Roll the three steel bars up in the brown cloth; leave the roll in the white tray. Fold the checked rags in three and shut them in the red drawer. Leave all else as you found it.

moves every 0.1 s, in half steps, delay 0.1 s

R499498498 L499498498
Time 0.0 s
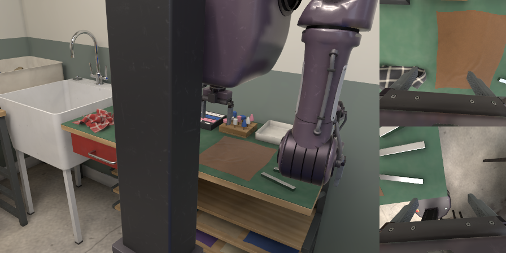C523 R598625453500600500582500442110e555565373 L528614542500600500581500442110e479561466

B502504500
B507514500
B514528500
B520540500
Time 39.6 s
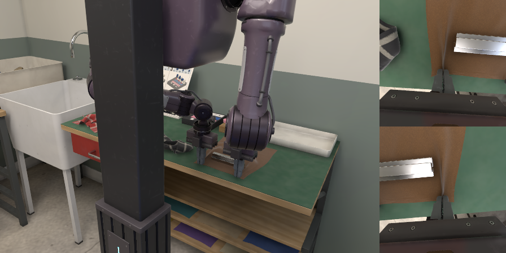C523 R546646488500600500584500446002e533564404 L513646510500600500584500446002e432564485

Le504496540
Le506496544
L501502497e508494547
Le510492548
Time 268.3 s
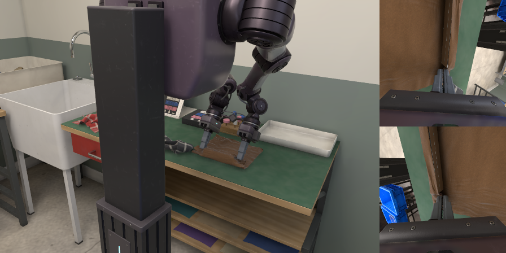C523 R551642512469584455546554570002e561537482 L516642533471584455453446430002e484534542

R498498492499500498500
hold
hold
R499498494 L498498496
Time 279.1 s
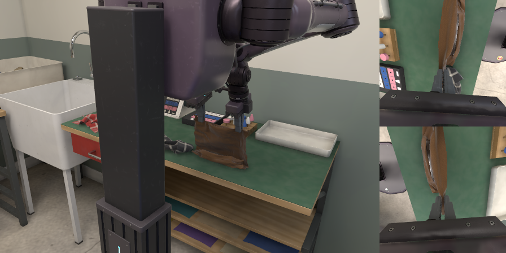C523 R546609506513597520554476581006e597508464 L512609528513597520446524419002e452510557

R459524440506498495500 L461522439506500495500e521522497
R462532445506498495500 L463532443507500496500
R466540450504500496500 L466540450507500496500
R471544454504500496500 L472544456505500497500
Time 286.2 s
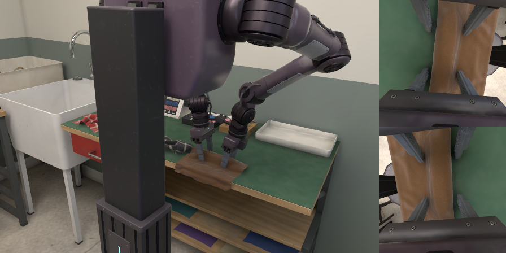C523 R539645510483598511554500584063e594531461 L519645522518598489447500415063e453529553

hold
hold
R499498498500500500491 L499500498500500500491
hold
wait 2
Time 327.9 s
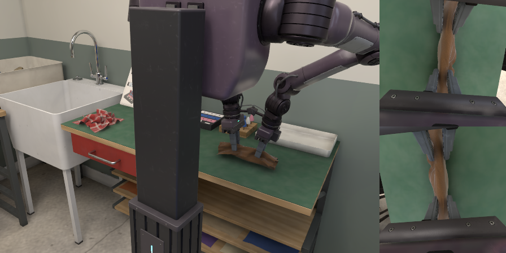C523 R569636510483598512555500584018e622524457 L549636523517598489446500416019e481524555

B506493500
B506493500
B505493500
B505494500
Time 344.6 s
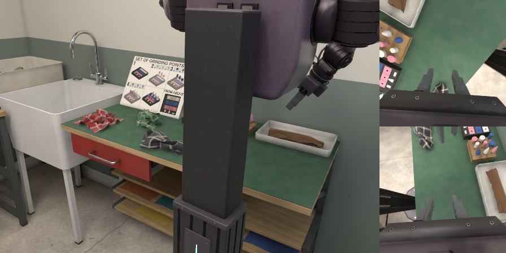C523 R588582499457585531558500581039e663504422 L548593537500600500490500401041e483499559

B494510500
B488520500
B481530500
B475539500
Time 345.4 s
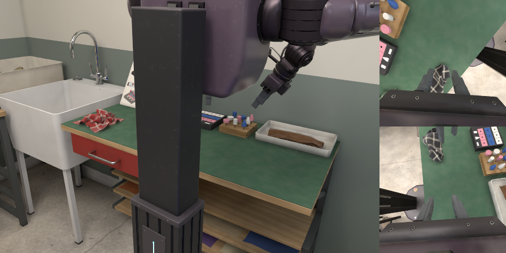C523 R555582501457585531558499581039e635504424 L516594539500600500491500400041e455499560

B468550500
B471546500
B475541500
L503498496 B479533500
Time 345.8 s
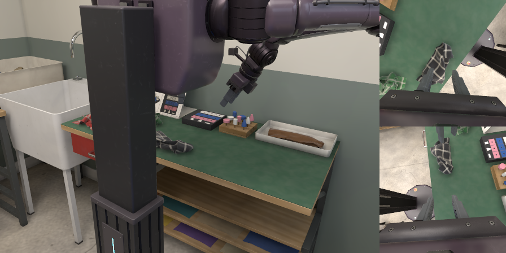C523 R530582503458585531558499581039e609504425 L491594541500600500490500400041e429499562

B485524500
B492514500
hold
hold
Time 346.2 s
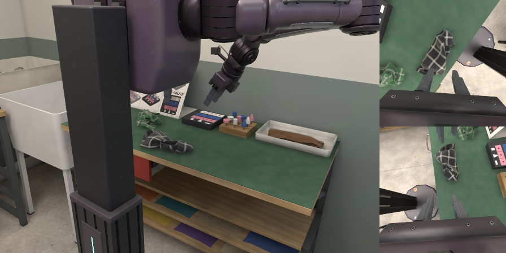C523 R519582504458585531558499581039e595504426 L479594541500600500491500400041e416499563

hold
hold
hold
hold
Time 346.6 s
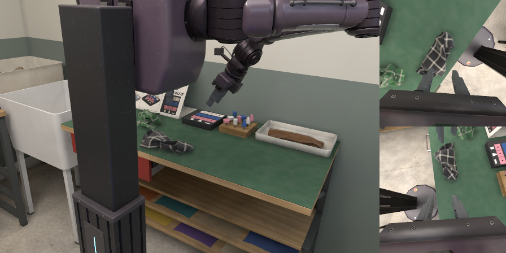C523 R521582504457585531558500581039e596504426 L482594541500600500490500400041e416499563

hold
hold
R502500499
hold
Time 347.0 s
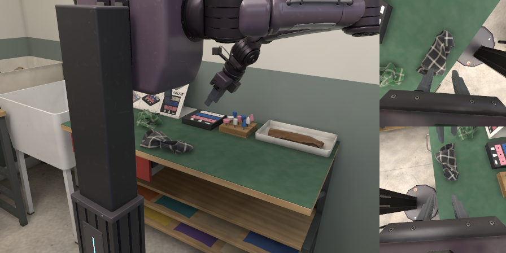C523 R520582504457585531558500581039e595504427 L481594541500600500491500400041e416499563

L497500499500498500500
L494502501499496498500
L489504505496492496497
L484508512492486493500
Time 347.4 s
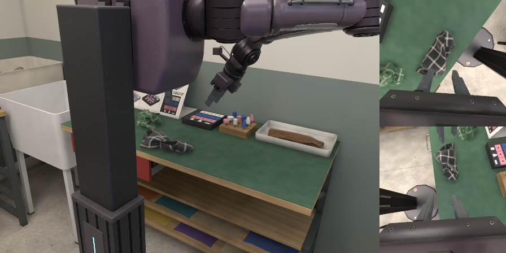C523 R520582504457585531558500581039e595504427 L480594542501600499493499400041e415499563

L480512519489480492500
L478516522488476490500
L476516523488474488500
L474516524488472488500
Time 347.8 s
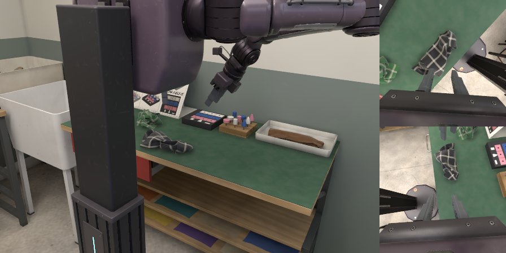C523 R520582504457585531558500581039e595504426 L476597546508599491508491401038e403502560

L474516524488472488497
L476516523486472489500
L476516523486474489500
L477516525488474488500
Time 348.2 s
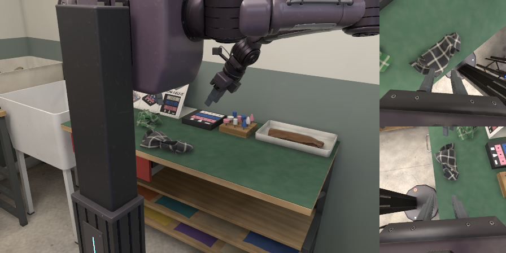C523 R520582504457585531558500581039e595504426 L470601552520597484528479406035e390506554

L477516525488472488497
L477514525488472488500
L478516524488474488500
L480518523486474489500
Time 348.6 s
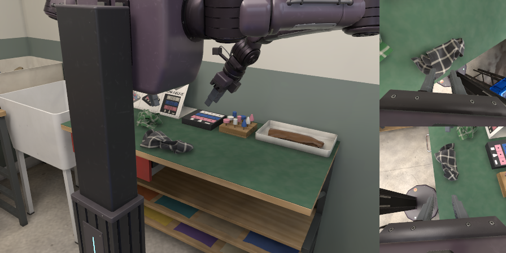C523 R520582504457585531558500581039e595504427 L465605558532593480544466417032e381508547

L483522520486474489500
L490530516484474490500
L496538511482476491497
L503544505480476492500
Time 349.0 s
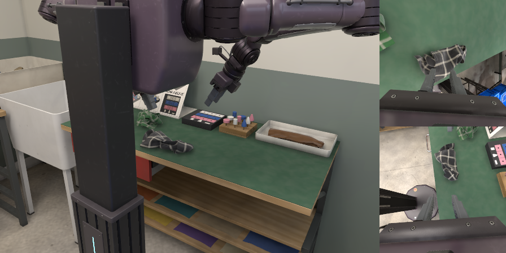C523 R520582504457585531558500581039e595504427 L462611563543587476556453432032e377510544

L508548503479476493500
L508550503479478493500
L508550503481478494500e532518524
L508544503483480493500
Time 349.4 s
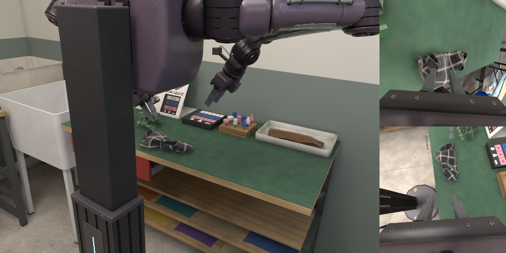C523 R520582504457585531558500581039e595504427 L463622564553580471563440451029e382514548

L507534501486484494500
L504524498489488496500
L502512499495492498500
hold
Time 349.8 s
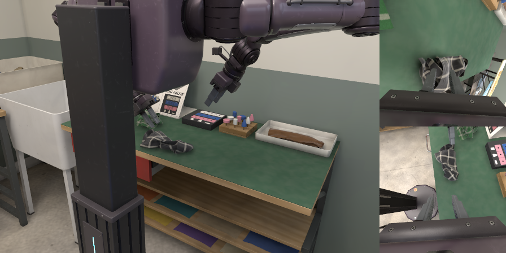C523 R520582504457585531558500581039e595504427 L465630565559574469566433465029e386517551

hold
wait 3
L502498499
hold
hold
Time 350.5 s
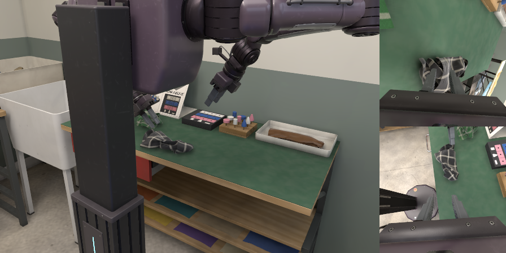C523 R520582504457585531558500581039e595504427 L465630565559574469566433466029e387518551

hold
L503502496
L506506495
L512510492
L515514490
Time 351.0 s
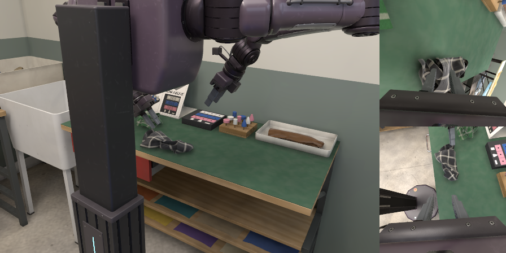C523 R520582504457585531558500581039e595504427 L466631565559574469566433466029e387518551

L518520487
L518522487
L517520489
L515518490
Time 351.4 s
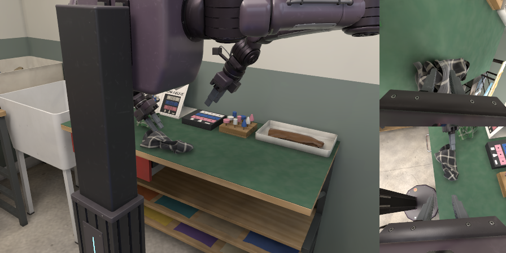C523 R520582504457585531558500581039e595504427 L469635563559574469566433466029e391521553

L513512491
L508506494
L504502498
hold
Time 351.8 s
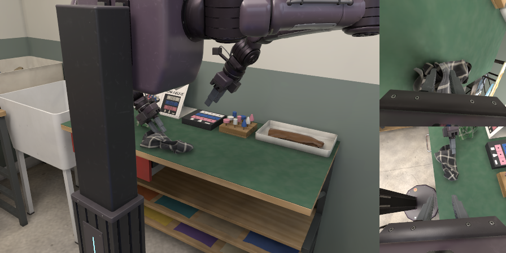C523 R520582504457585531558500581039e595504427 L472638561559574469566433466029e393524554

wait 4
L501498497500500500485
hold
hold
hold
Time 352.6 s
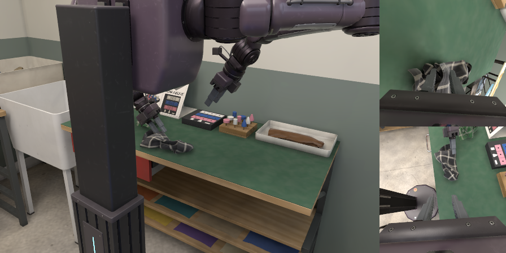C523 R520582504457585531558500581039e595504427 L472638561559574469566433466029e394524554

hold
hold
hold
hold
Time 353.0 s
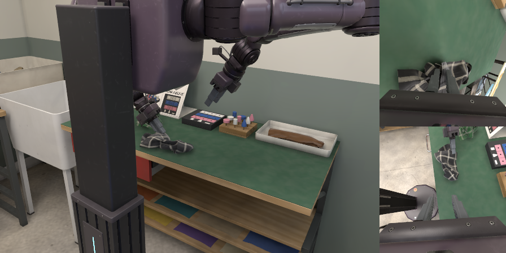C523 R520582504457585531558500581039e595504427 L472638561559574469566433466014e394524554

L499498498500500500493
L499498498500500500493
L499498498500500500495
hold
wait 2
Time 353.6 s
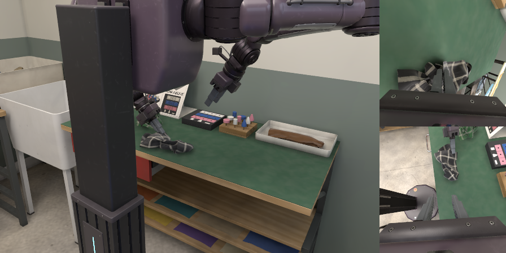C523 R520582504457585531558500581039e595504427 L472638562559574469566433466003e394524554

hold
hold
hold
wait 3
R506500495 L503492496504504500500
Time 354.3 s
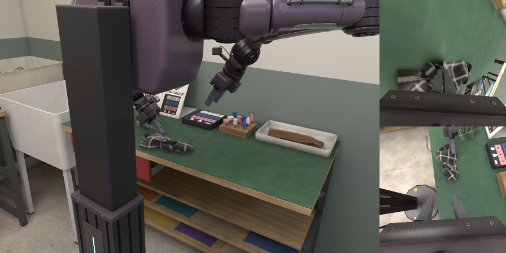C523 R520582504457585531558500581039e595504427 L472638562559574469566433466002e394524554

R513502494501500502500 L503482496506508499500
R522504494504500504500 L504470496511512499500
R530506492505500506500 L506460495515516499500
R539508489505500506500 L509448496519522497500
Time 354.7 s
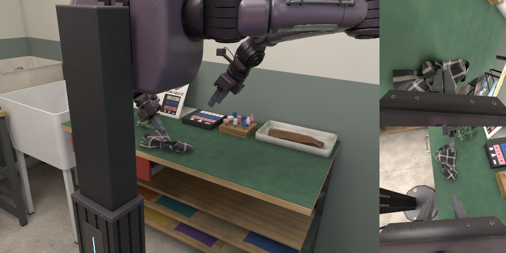C523 R523583503455583533558499581039e595505422 L473634561558576470563435457002e392522554

R544508490505500506500 L511442495519526497500e491468500
R544510490504500509500 L511442495521526498500e490466498
R542510490504500509500 L511442495521524498500
R541510493505500506500 L513442494521526497500
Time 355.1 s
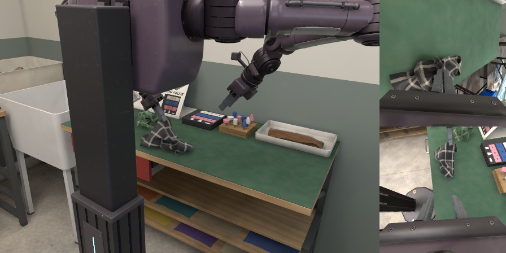C523 R533585502450579535558500581039e594507412 L475621561553580472552443436002e389515553

R539512494505500506500 L517440494520526495500
R536514496506500508500 L521440492517526494500
R534516497505500506500 L525438492516528492500
R533518499505500506500 L527436491515528490500
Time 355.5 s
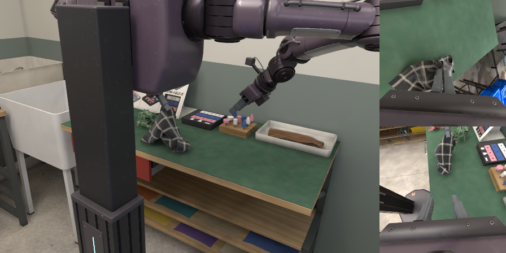C523 R541588501446575539558500581039e593508405 L479608559551581473535451420002e386510551

R530518503505500506500 L529436490514528488500
R530518501505500506500 L530436489514528488500
R530518501505500506500 L530438488513528489500e511482508
R530520501504500507500e501502511 L530436488513528489500e513480509
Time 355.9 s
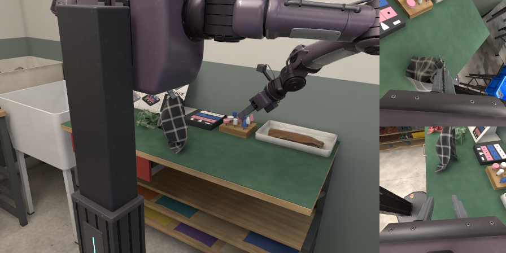C523 R548593502442570541558500581039e593510404 L486594558552580471513459410002e385508551

R530518501504500507500 L529436490514528488500e511484508
R530516503505500506500 L528438489514526488500e512482507
R528520502505500506500 L530438488514526488500e518480509
R524518504504500504500 L535438485513528487500
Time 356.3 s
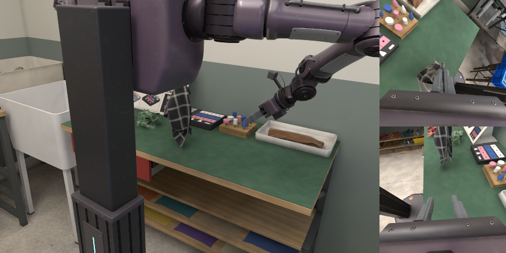C523 R556598503438565544558500582039e593511406 L494579555553579469487471405002e388502553

R521520505504500504500 L538440481513528487500
R518520509504502504500 L539442481515526486500
R513522509503500505500 L541442480515526486500
R512520510504500504500 L542442477513526485500
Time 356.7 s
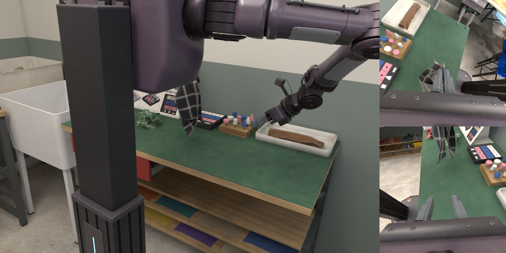C523 R560602504436562546558500581039e594512408 L502568552554578467468482407002e391500554

R512520510504500504500 L540444478513526485500
R511518508504500504500 L537448480513524485500
R510516506 L531454482512520488500e526478507
R506510504501500502500 L522468487507514492500e519478506
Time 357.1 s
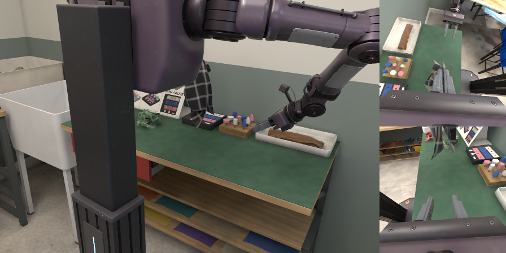C523 R563606507434558547558500582039e594515413 L511556548555575464450495414002e396496557

R504506503 L513478489504508494500e515490504
L504488496503504496500
hold
hold
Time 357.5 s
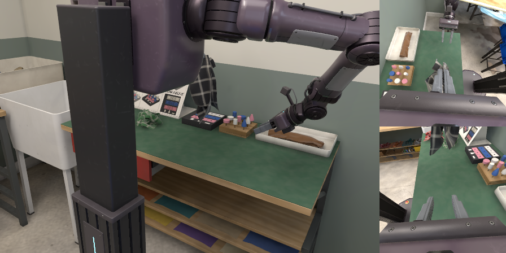C523 R564608507433557547558500582039e594517415 L514552546556574463445500417002e399493557

R497498499
hold
hold
L497500499
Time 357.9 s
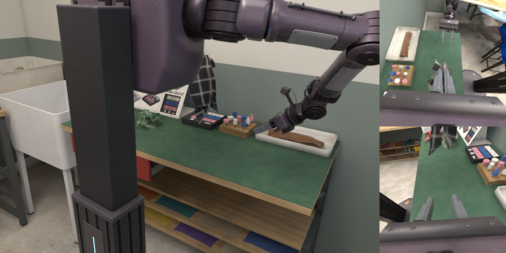C523 R564608507433558547558500582039e594517415 L513552547556574463445500417002e399493557

R498498501 L495500498
L495500498
R497498499
hold
